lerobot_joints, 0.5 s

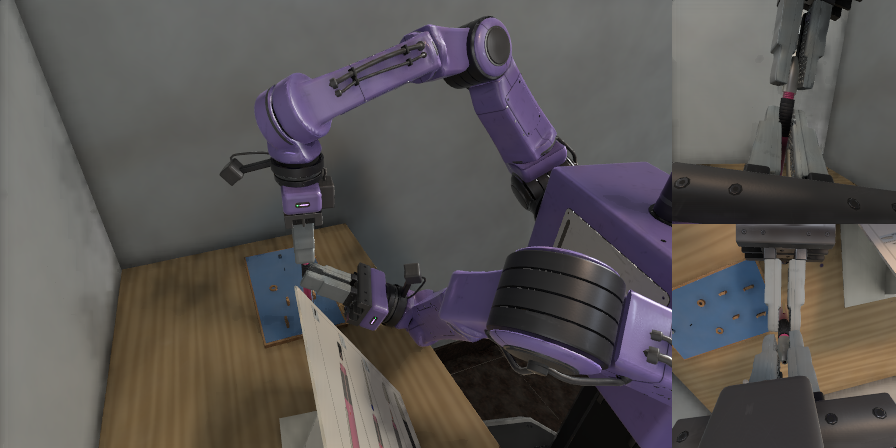R joints 147 7 35 76 6 -97 -122, 535 -96 220, -1 1 -100, -6 100 1, 12. L joints 117 -13 47 103 -126 -134 8, 526 -95 171, 90 -14 42, -15 -99 0, 12. Torso joints 590. Base. Camera 536 384 585, -9 -83 -55, -99 11 -1
{"right_j1.pos": 147.3, "right_j2.pos": 7.2, "right_j3.pos": 35.3, "right_j4.pos": 75.8, "right_j5.pos": 6.1, "right_j6.pos": -96.8, "right_j7.pos": -121.7, "right_grip.pos": 13, "left_j1.pos": 116.9, "left_j2.pos": -13.1, "left_j3.pos": 46.8, "left_j4.pos": 103.1, "left_j5.pos": -125.6, "left_j6.pos": -133.5, "left_j7.pos": 7.7, "left_grip.pos": 13, "t1.pos": 590.3, "forward.pos": 0.0, "left.pos": 0.0, "turn_left.pos": 0.0}

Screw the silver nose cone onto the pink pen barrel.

{"right_j1.pos": 153.8, "right_j2.pos": -5.2, "right_j3.pos": 19.0, "right_j4.pos": 76.1, "right_j5.pos": 24.1, "right_j6.pos": -93.0, "right_j7.pos": -65.9, "right_grip.pos": 0, "left_j1.pos": 116.9, "left_j2.pos": -13.1, "left_j3.pos": 46.8, "left_j4.pos": 103.0, "left_j5.pos": -125.6, "left_j6.pos": -133.6, "left_j7.pos": 7.7, "left_grip.pos": 0, "t1.pos": 590.4, "forward.pos": 0.2, "left.pos": 0.0, "turn_left.pos": 0.0}
